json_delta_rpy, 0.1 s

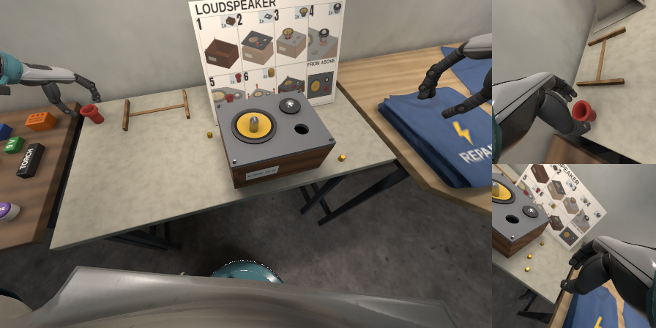R 484 -321 211, 0 0 -100, 94 34 0, 35, tips 15 22 124, 21 71 125, 4 72 126. L 577 518 65, -1 0 -100, -90 43 1, 59, tips 15 -10 124, 21 -84 125, 4 -84 125. Base. Camera 198 5 425, 51 4 -86, 8 -100 0

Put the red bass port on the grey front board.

{"left": {"position": {"x": 0.7, "y": 0.1, "z": -3.7}, "grip": 0.53, "thumb": {"thumb_x": 0.1, "thumb_y": -2.4, "thumb_z": 0.1}, "index": {"index_x": 0.0, "index_y": 3.5, "index_z": 0.0}, "middle": {"middle_x": 0.0, "middle_y": 3.4, "middle_z": 0.0}}}
